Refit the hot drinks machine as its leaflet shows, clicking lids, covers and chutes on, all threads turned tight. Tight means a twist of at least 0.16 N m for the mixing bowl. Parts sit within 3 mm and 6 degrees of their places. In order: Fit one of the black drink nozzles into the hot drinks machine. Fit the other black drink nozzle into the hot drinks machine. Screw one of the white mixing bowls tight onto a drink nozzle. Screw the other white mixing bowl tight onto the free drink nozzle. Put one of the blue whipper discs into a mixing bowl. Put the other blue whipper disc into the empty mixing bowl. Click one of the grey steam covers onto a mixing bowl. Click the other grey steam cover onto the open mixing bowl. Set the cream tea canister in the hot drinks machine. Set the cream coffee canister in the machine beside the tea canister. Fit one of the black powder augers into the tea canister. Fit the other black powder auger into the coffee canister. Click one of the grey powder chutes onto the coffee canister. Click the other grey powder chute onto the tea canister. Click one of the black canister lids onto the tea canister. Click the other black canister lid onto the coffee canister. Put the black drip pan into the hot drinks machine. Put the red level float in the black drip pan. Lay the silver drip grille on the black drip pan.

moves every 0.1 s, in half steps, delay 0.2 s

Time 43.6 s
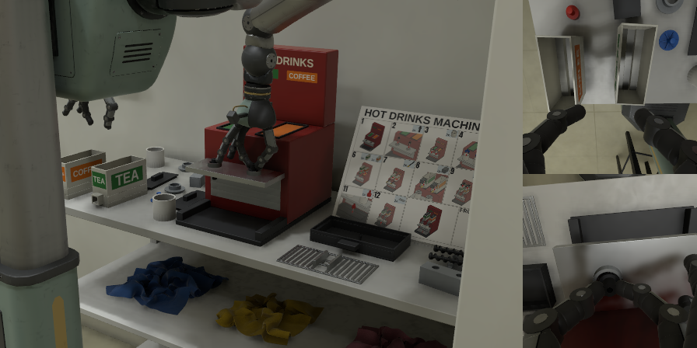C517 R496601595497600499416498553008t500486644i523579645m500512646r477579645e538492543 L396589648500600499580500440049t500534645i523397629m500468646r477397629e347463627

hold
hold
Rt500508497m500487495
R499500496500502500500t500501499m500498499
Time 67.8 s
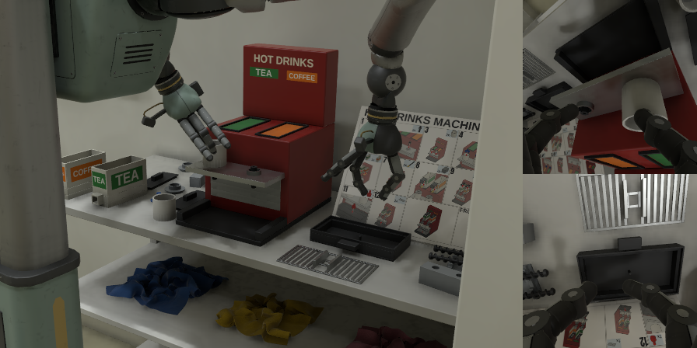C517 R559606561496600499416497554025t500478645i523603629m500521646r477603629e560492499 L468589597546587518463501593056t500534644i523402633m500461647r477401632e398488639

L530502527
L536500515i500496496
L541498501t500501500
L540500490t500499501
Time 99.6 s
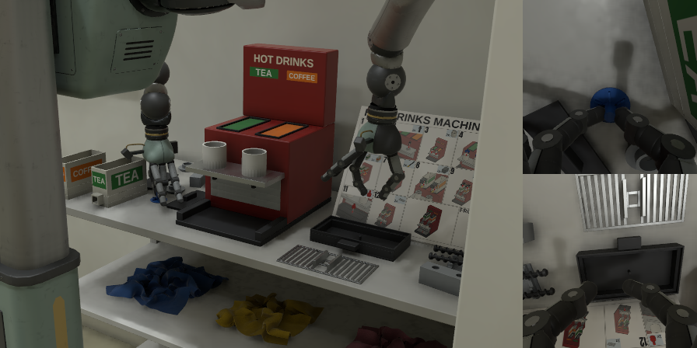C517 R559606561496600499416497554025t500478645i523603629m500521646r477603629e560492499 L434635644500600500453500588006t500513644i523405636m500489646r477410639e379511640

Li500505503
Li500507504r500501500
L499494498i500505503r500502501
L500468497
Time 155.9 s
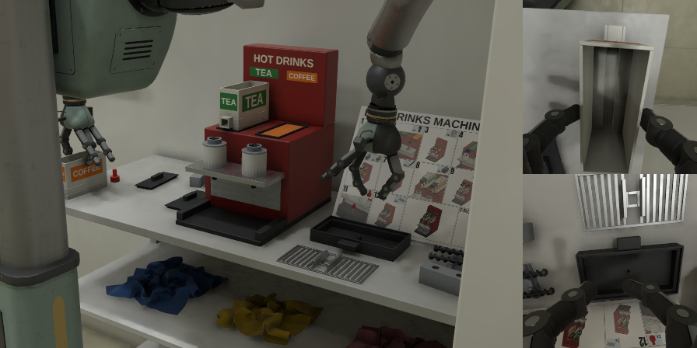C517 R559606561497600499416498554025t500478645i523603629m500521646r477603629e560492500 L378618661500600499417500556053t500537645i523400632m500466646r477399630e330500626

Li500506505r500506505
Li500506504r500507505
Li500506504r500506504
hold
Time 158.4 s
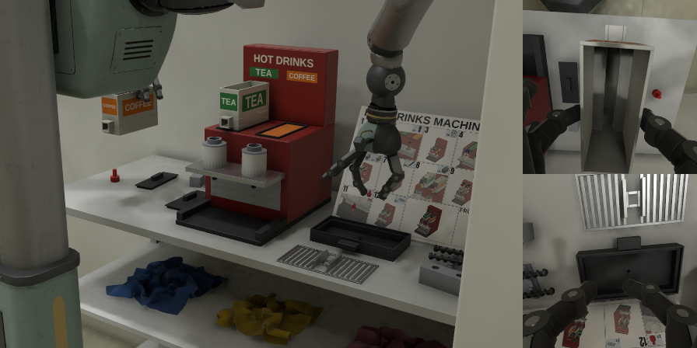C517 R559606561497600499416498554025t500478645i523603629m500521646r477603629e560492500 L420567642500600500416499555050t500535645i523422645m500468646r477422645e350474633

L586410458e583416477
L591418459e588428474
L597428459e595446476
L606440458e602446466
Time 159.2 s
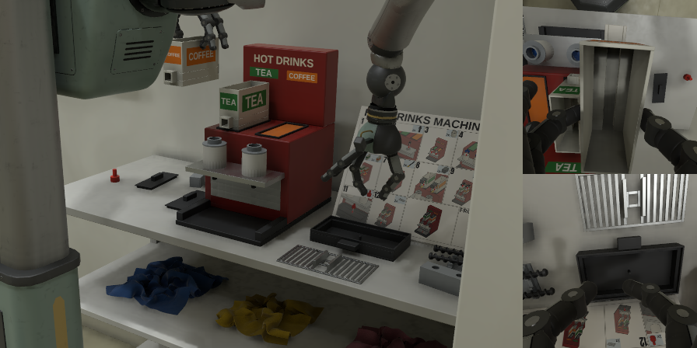C517 R559606561497600499416497554025t500478645i523603629m500521646r477603629e560492500 L462534625499600500416499554050t500535645i523422645m500468646r477422645e389444623

L619492468e618510454
L614516479499498498500e615528456
L601552494e608548466
L581580511e591570481
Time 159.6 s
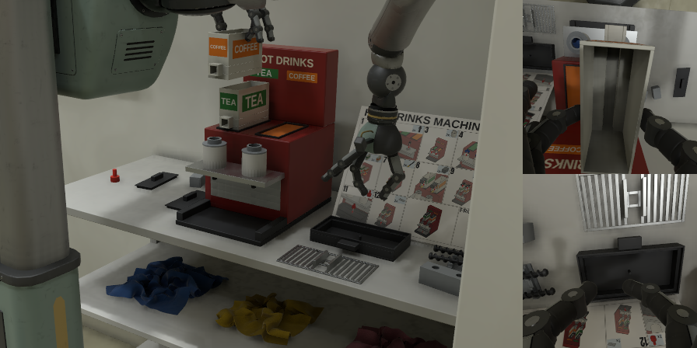C517 R559606561496600499416497554025t500478645i523603629m500521646r477603629e560492500 L488530618499600500416499554050t500535645i523422645m500468646r477422645e414443614

L564596522
L548598524
L529580518
L511554512
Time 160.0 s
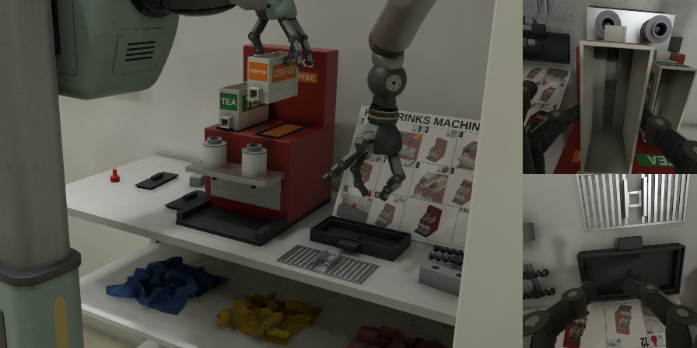C517 R559606561496600499416497554025t500478645i523603629m500521646r477603629e560492500 L508546618498600499415499553050t500535645i523422645m500468646r477422645e435456608

L501524504
hold
L494496499502500499500
hold
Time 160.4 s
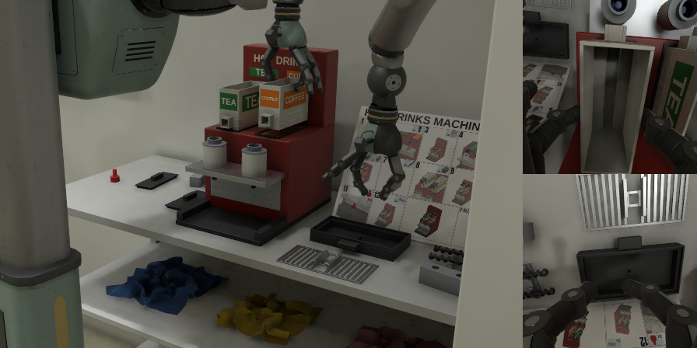C517 R559606561496600499416497554025t500478645i523603629m500521646r477603629e560492499 L513559621499600499415499553050t500535645i523422645m500468646r477422645e441465608

hold
hold
L496496501
L491496502
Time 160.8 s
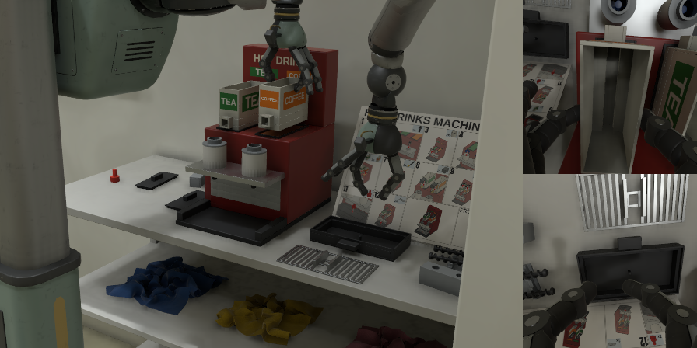C517 R559606561496600499416497554025t500478645i523603629m500521646r477603629e560492499 L513559621499600500415499553050t500535645i523422645m500468646r477422645e440465608

L491498502
L493498500
hold
hold
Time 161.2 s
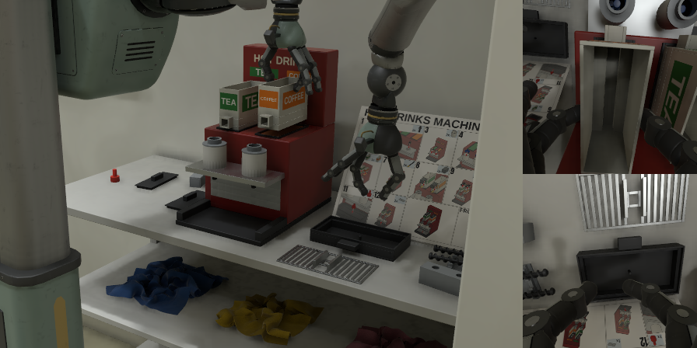C517 R559606561496600499416497554025t500478645i523603629m500521646r477603629e560492499 L513559621499600500415499553050t500535645i523422645m500468646r477422645e440465609

L499502498498500511500
L503508498497500520500
L505510494498500514500
L499510496
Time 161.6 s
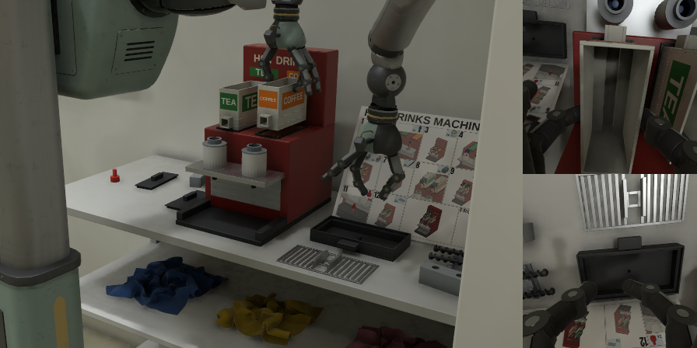C517 R559606561497600499416497554025t500478645i523603629m500521646r477603629e560492499 L513560622496600500415497553050t500535645i523422645m500468646r477422645e443466606

L496506498
L496502498
L498498497500500497500
L497498500498500494500
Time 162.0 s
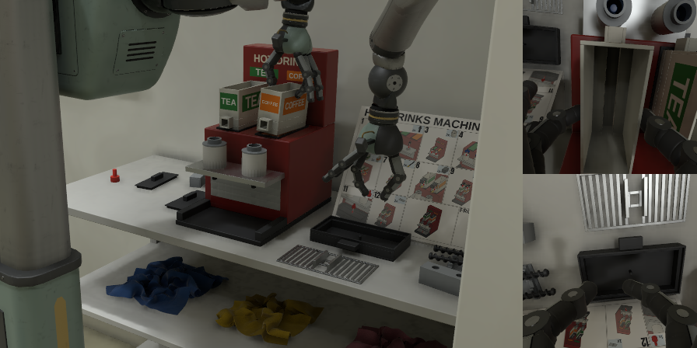C517 R559606561496600499416497554025t500478645i523603629m500521646r477603629e560492500 L514562621490599499416492553050t500535645i523422645m500468646r477422645e449471600

L492500506494500492500
L487500510493500490500
L491500512497500492500
L497500510
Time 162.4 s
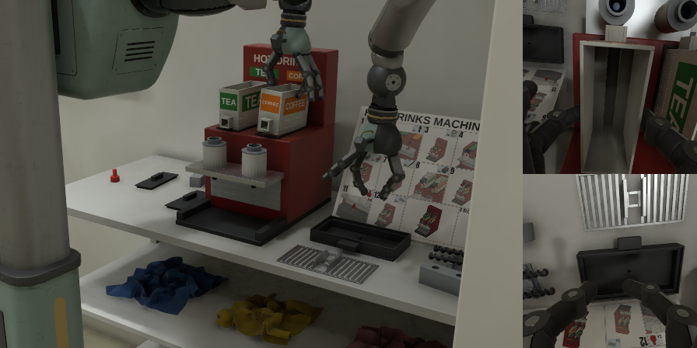C517 R559606561496600499416497554025t500478645i523603629m500521646r477603629e560492500 L514563622494600496415497553050t500535645i523422645m500468646r477422645e445470606

L497500502502500496500
L495504496506500495500
L494506495506500495500
L493506498505500496500
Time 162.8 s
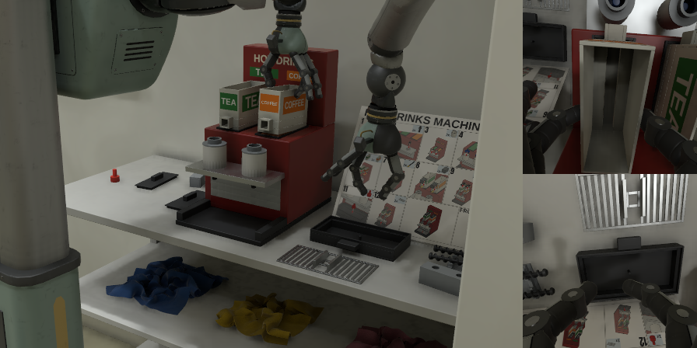C517 R559606561496600499416497554025t500478645i523603629m500521646r477603629e560492499 L514563623497600496415500553050t500535645i523422645m500468646r477422645e443470608

L496504498503500498500
hold
hold
Lt500487498m500519496
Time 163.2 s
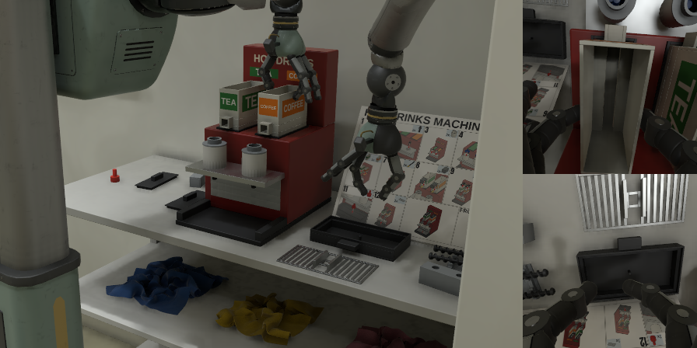C517 R559606561496600499416497554025t500478645i523603629m500521646r477603629e560492500 L513564622500600499415500553050t500535645i523422645m500468646r477422645e441469610

L497498502t500495499m500506499
Lt500501500m500499500
L497498500
Lt500501500
Lt500501500m500499500
Lt500503500m500497500
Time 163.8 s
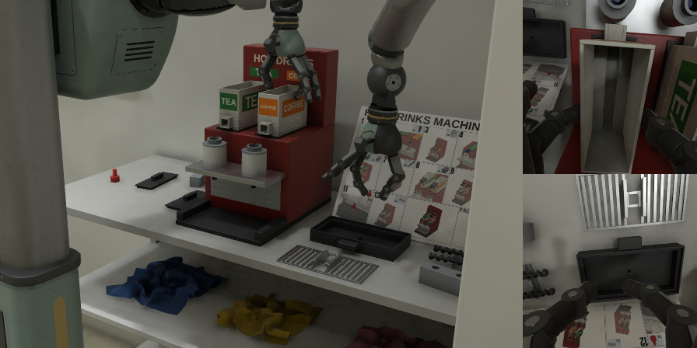C517 R559606561496600499416497554025t500478645i523603629m500521646r477603629e560492500 L513564622500600500415500553054t500537645i523422645m500466646r477422645e441469610

Lt500504500m500496500
Lm500497500
Lt500501500i500491495m500498500r500491495
Li500483491r500486492
Li500485491m500499500r500486492
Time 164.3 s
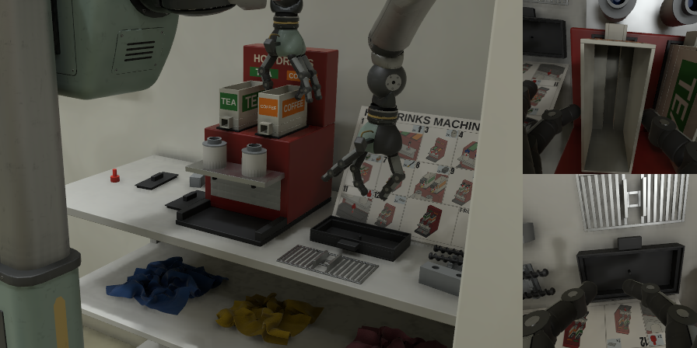C517 R559606561496600499416497554025t500478645i523603629m500521646r477603629e560492499 L513564622500600500415500553060t500541645i523422645m500463646r477422645e441469610

Li500487492r500487491
Li500490492r500489492
Li500491493r500491493
R499498498500498500500 L496496501
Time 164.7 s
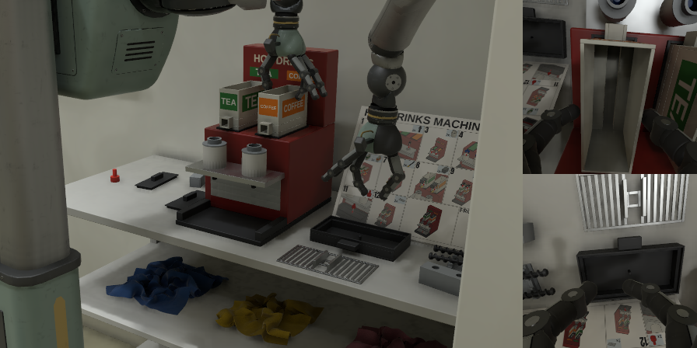C517 R559606561496600499416497554025t500478645i523603629m500521646r477603629e560492499 L513564622500600500415500553061t500541645i523405635m500462646r477406636e441469610

R510504500498482497500 L494470499r500496497
R523510500494464492500 L489442498
R530514500490448490500e493514538 L457438500
R536516501487440490500e491522542 L421450502
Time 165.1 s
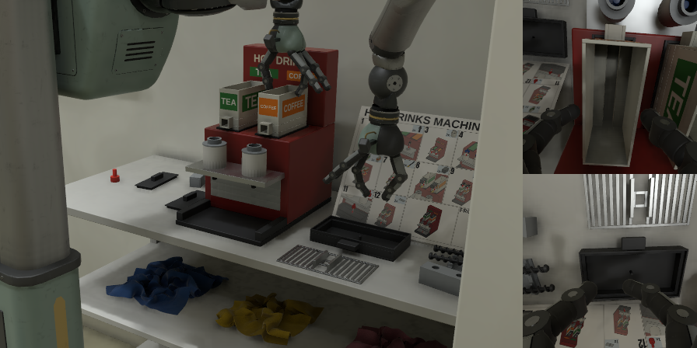C517 R561607561498600498411499546025t500478645i523603629m500521646r477603629e560492500 L513560622500600500415500553061t500541645i523398630m500462646r477398630e440467610

R536518501487438490500e490522540 L392476506
R538516501486436491500e489516541 L379498509e402476556
R540518500484436492500e489522541 L376510511e400486553
R540518500482436493500e486522541 L377512510e399494546
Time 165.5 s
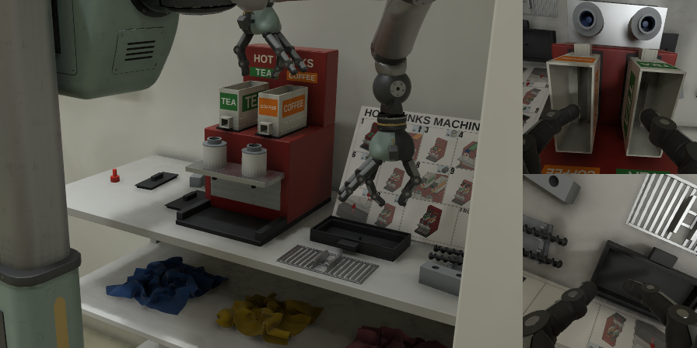C517 R571611561508599488400508496025t500478645i523603629m500521646r477603629e558495510 L492552624500600500415500553061t500541645i523398629m500462646r477397629e419456621

R538518497481438494500e486528538 L380512508e399500539
R539516498481438494500e487534532 L378514507e397504533
R539518498479438496500e484532535 L380524508e400512528
R540518500478438497500e480532540 L382540509e405524524
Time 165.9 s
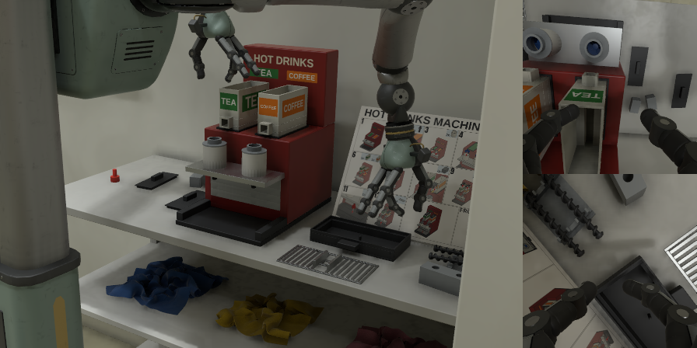C517 R579615561518597482411508455025t500478645i523603629m500521646r477603629e556499515 L469555625500600500415500553061t500541645i523398629m500462646r477397629e401455628

R539518498475440496500e479530541 L392556509e416534521
R536522498476444498500e479536536 L403568508
R532530496483460500500e480540527 L412580506e431566525
R526538491492480499500e483542518 L416588505e434580522
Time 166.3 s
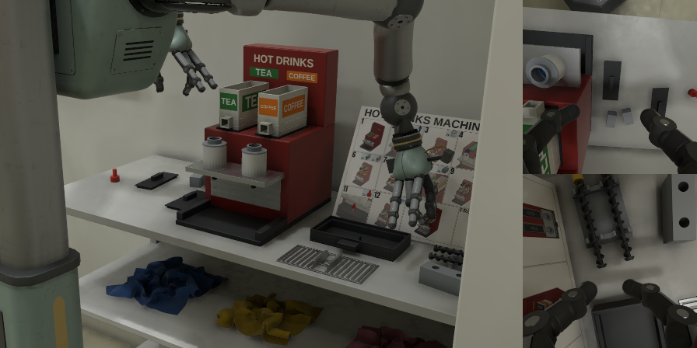C517 R588619561529592475441497419025t500478645i523603629m500521646r477603629e552505522 L444565627500600500415500553061t500541645i523398629m500462646r477397629e379460633

R514526492496492498500e490530510 L418592504500498500500e433588518
L420590503e430588507
L420588503500500500500e432584499
L422584503e433578491
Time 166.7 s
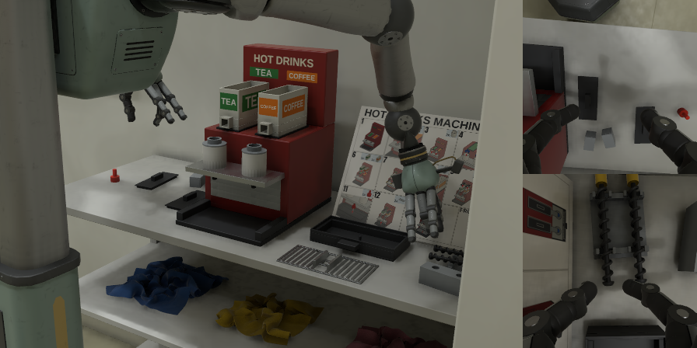C517 R593626560532591473453491412025t500478645i523603629m500521646r477603629e549513526 L424587629500600499415501553061t500541645i523398629m500462646r477397629e359481638

L435570504e448562487
L457550503e464540489
L477526500e484526495
L492506499e496506498
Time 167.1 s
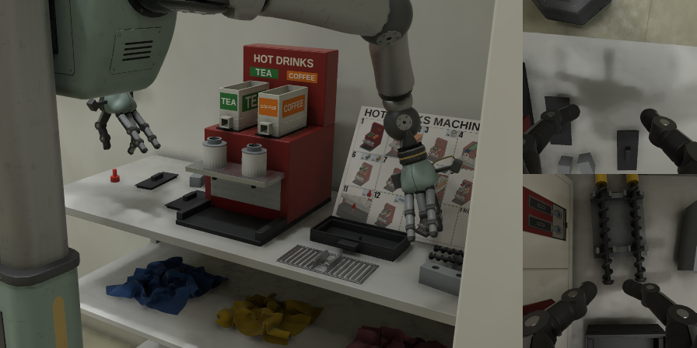C517 R593625560533591473453491412025t500478645i523603629m500521646r477603629e549513525 L411602630500600499415501553061t500541645i523398629m500462646r477397629e348492635

Le504500502
hold
L500498497
hold
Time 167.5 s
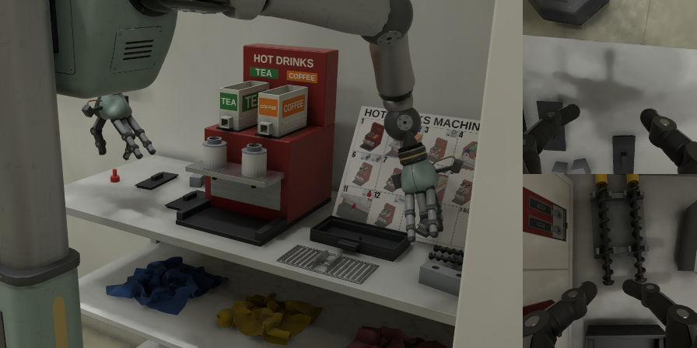C517 R593625560533591473453491412025t500478645i523603629m500521646r477603629e549513526 L409604630500600499415500553061t500541645i523398629m500462646r477397629e345495634

hold
L500498497
L505498496
hold
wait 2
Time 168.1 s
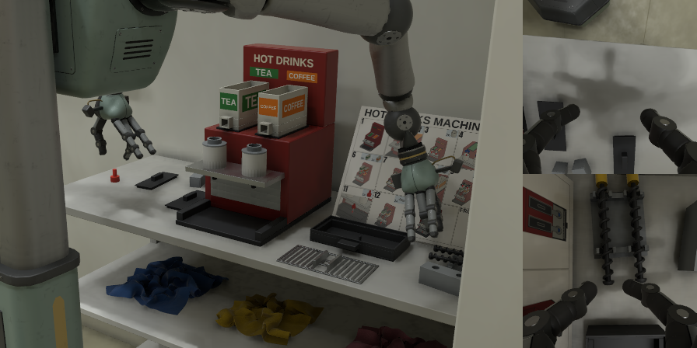C517 R593625560533591473453491412025t500478645i523603629m500521646r477603629e549513526 L410604629500600499415501553061t500541645i523398629m500462646r477397629e346495635

R510520490
R520540483503502500500e491546502
R521546482e487552502
R518538487
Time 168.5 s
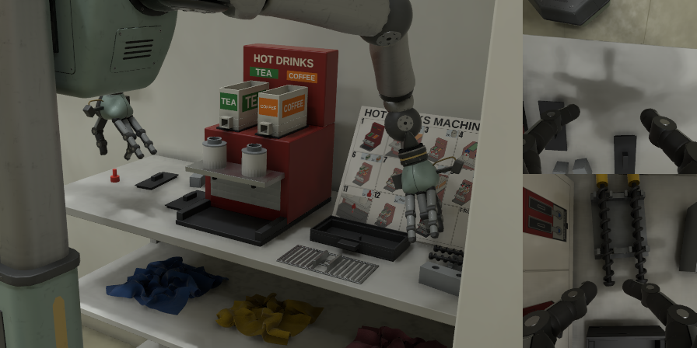C517 R594627559533591473453491412025t500478645i523603629m500521646r477603629e549514526 L410604629500600499415501553061t500541645i523398629m500462646r477397629e346495635

R508522494
hold
hold
Rt500502500m500499500
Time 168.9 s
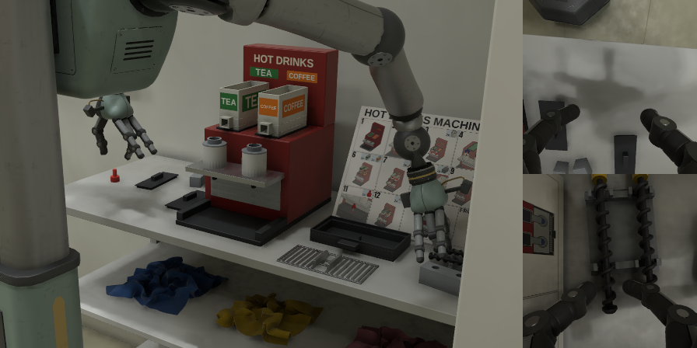C517 R598636557532591474452491412025t500478645i523603629m500521646r477603629e546522526 L410604629500600499415500553061t500541645i523398629m500462646r477397629e345495635

Rt500505500m500495500
hold
Rt500505500m500495500
Rt500505500m500495500
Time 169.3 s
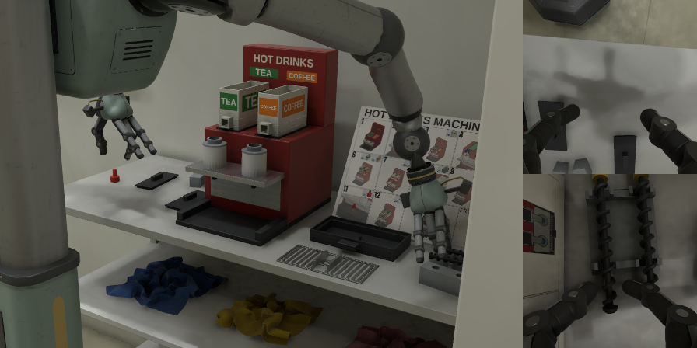C517 R597636557532591474452492412023t500479645i523603629m500520647r477603629e546522526 L410604629500600499415501553061t500541645i523398629m500462646r477397629e345495635

Rt500505500m500495500
Rt500505500m500495500
Rt500511495i500498502m500483492r500498502
Rt500522489i500494505m500466480r500494505
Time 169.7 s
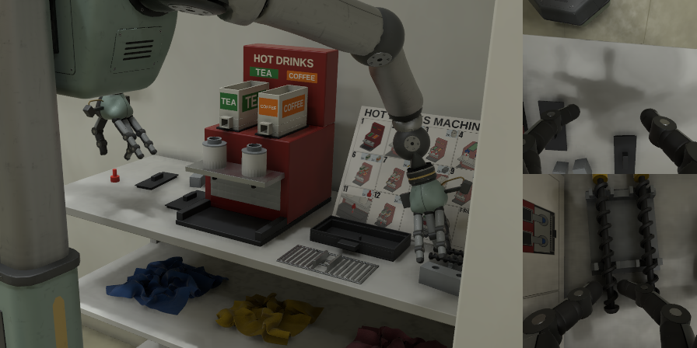C517 R598636557532591474452492412013t500484645i523603629m500515647r477603629e547522526 L410604629500600499415500553061t500541645i523398629m500462646r477397629e345495635

Rt500530481m500456467
Ri500494505r500494505
Rt500530482i500494505m500456468r500494505
Rt500529483i500494505r500494505
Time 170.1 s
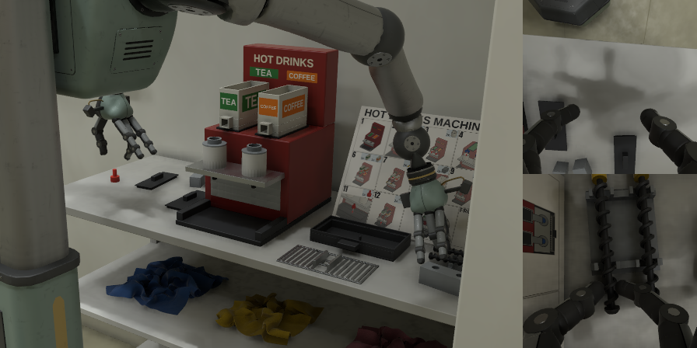C517 R598636557532591474452492412009t500486644i523598633m500513646r477598633e547522526 L410604629500600499415500553061t500541645i523398629m500462646r477397629e345495635

Ri500493505r500493505
hold
hold
R498474497i500497502r500497502
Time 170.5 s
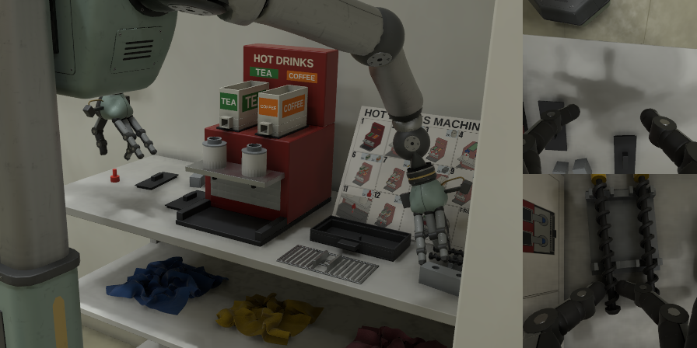C517 R598636557532591474452492412008t500487644i523591639m500513646r477591639e547522526 L410604629500600499415500553061t500541645i523398629m500462646r477397629e345495635

R495450496
R495442496
R491448494
R495468496
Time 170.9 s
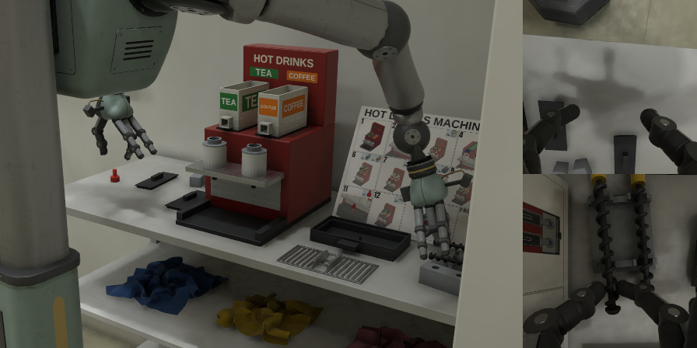C517 R597629557532591474453492412008t500487644i523588641m500513646r477588641e550515522 L410604629500600499415500553061t500541645i523398629m500462646r477397629e345495635

R498488497
hold
hold
R484498492498518501500
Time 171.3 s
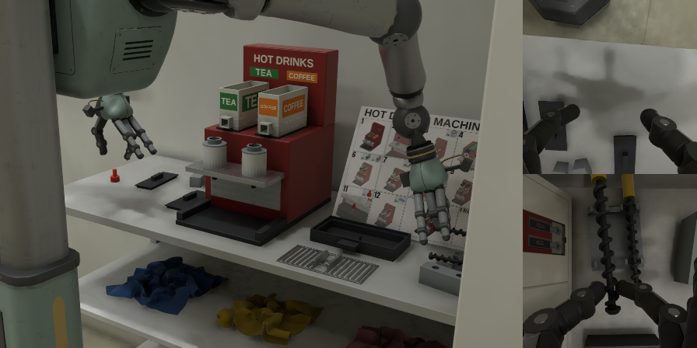C517 R596624556532591474453492412008t500487644i523587641m500513646r477587641e552513521 L410604629500600499415500553061t500541645i523398629m500462646r477397629e345495635

R471498484498536501500
R463498481497550502500
R459498476497558502500
R455500474497560502500
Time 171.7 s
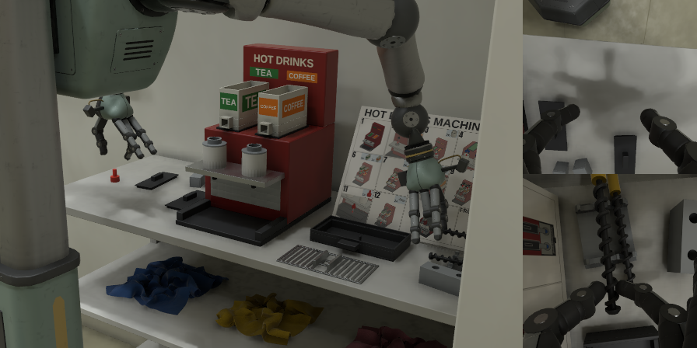C517 R593623555528591469442491419008t500487644i523587641m500513646r477587641e551514522 L410604629500600499415500553061t500541645i523398629m500462646r477397629e345495635

R457498473495560504500e479508528
R455498474495560504500e481496532
R456494475497560502500e490494520
R457496473497560502500e498496507
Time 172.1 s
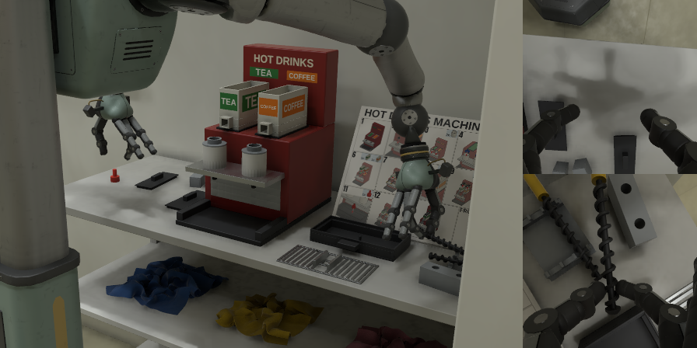C517 R582624549508590457410488458008t500487644i523587641m500513646r477587641e547516528 L410604629500600499415500553061t500541645i523398629m500462646r477397629e345496635

R457502470495558504500e498502497
R466522475498546504500
R474544482500534503500
R484556489498518501500
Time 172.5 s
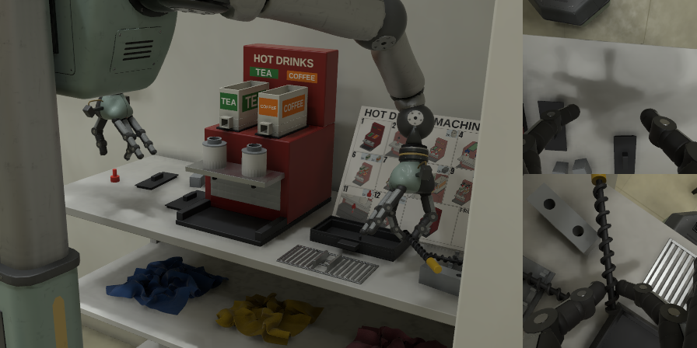C517 R574623545490589456401487496008t500487644i523587641m500513646r477587641e548515527 L410604629500600499415501553061t500541645i523398629m500462646r477397629e345496635

R494552495
R497530500
hold
hold
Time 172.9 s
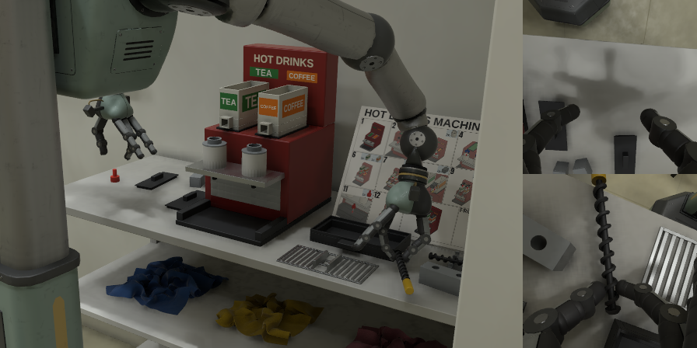C517 R571634542482589457402486512008t500487644i523587641m500513646r477587641e542526531 L410604629500600499415500553061t500541645i523398629m500462646r477397629e345495635

hold
hold
hold
R496496495
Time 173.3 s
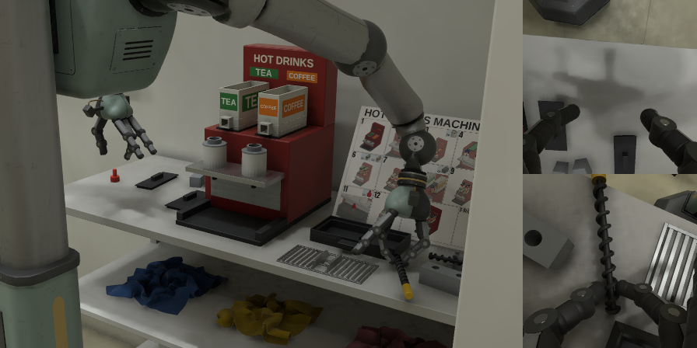C517 R571636543482589457402486512008t500487644i523587641m500513646r477587641e541527532 L410604629500600499415501553061t500541645i523398629m500462646r477397629e345495635

hold
hold
hold
R496500495
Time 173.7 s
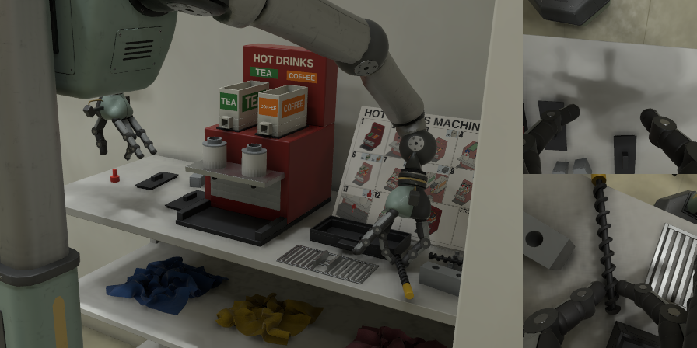C517 R571635543482589457402486512008t500487644i523587641m500513646r477587641e541527531 L410604629500600499415500553061t500541645i523398629m500462646r477397629e345496635

R496502495
R496506495
R496506495t500528484m500455467
R496506495
